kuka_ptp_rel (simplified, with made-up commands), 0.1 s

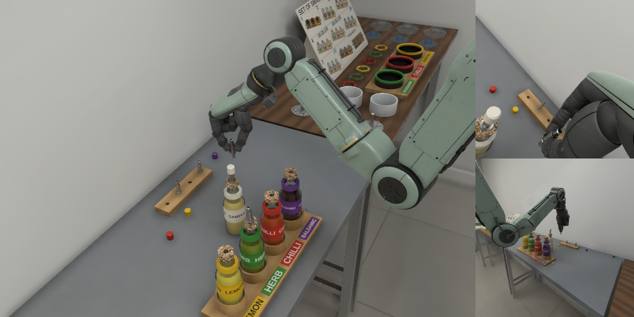R joints 1 13 116 16 -94 -21, 604 64 195, 1 0 -100, 90 44 1, 0, tips 19 42 148, 22 68 150, 8 54 76, -13 51 68. Torso joints 763. Base. Camera -27 702 810, 56 -58 -59, -75 -66 -6

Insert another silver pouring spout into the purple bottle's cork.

PTP_REL {A1 0.65, A2 -1.49, A3 4.11, A4 0.50, A5 -2.65, A6 0.32}
